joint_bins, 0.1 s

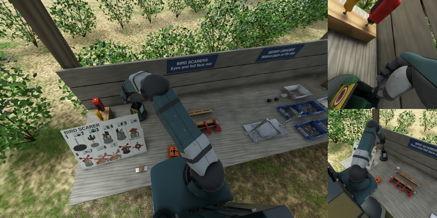R joints -28 52 78 20 -27, 651 312 148, 6 -28 -96, 64 75 -17, 14, tips 15 28 124, 21 57 125, 4 57 125. Torso joints 709. Base. Camera 13 160 852, 59 -11 -80, -17 -98 0

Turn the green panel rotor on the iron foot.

130 135 114 139 148 39 128 128 128 128 128 128 128 128 128 128 128 128 128
